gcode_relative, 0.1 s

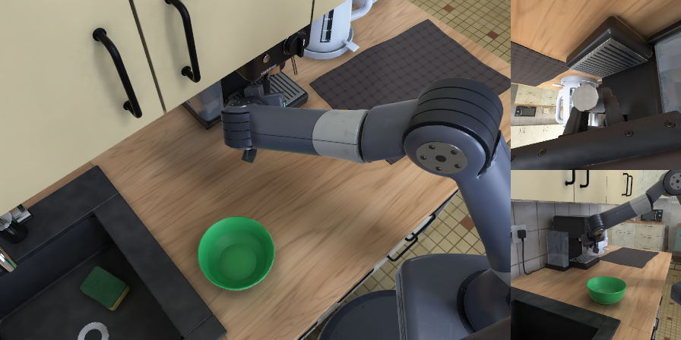R 446 481 137, 79 -12 -61, -5 96 -26, 23. Camera -171 442 865, 51 6 -86, 8 -100 -2

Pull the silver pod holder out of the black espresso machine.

G91 G1 X-1.2 Y0.1 Z-6.1 A0.0 B0.0 C0.0 S0.4
